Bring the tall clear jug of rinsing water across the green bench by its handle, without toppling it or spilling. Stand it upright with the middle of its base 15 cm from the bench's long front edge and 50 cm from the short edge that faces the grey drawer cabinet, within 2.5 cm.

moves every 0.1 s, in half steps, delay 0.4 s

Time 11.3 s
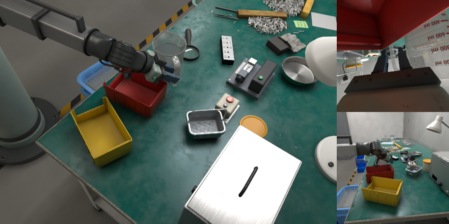C555 R515674412572563528469494595030e451637407

R438428476500500500540
R447434480500500500540
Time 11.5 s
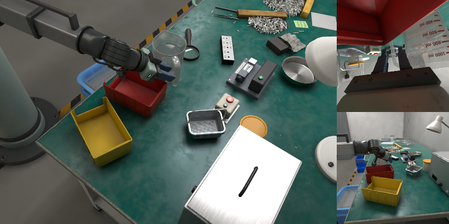C555 R511670410572563528469494595030e447634406

R459448485500500500534
R475466490
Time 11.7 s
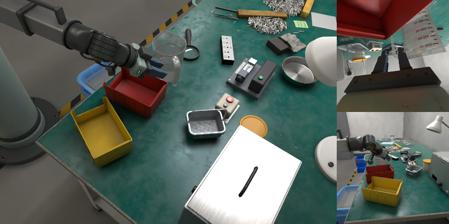C555 R503663407572563528469494595030e440628403

R488484495
R496494498
